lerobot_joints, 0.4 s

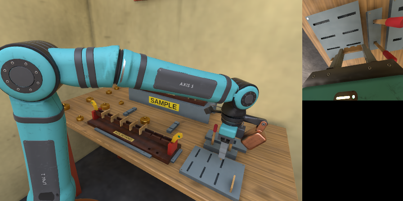R joints 20 1 104 0 76 45, 621 -208 77, 0 0 -100, 91 41 0, 55. Base. Camera 147 -459 479, 48 78 -41, 85 -52 1
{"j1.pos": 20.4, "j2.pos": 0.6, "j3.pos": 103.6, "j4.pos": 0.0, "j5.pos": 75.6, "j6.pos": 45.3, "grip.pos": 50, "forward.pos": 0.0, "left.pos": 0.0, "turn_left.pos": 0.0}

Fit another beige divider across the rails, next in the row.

{"j1.pos": 15.4, "j2.pos": -6.2, "j3.pos": 102.3, "j4.pos": 0.0, "j5.pos": 83.9, "j6.pos": 50.2, "grip.pos": 41, "forward.pos": 0.0, "left.pos": 0.0, "turn_left.pos": 0.0}
